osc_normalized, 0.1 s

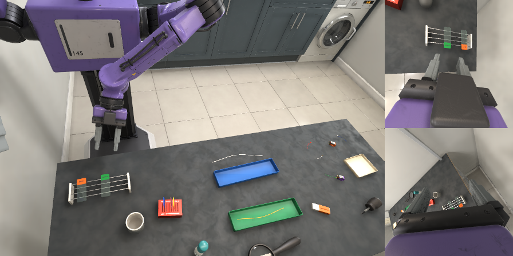R 594 -189 326, 68 7 -73, -32 -87 -38, 94. L 480 8 112, 60 -25 -76, -14 -97 21, 44. Camera 901 92 716, -57 27 -78, 26 96 13

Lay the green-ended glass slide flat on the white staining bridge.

done
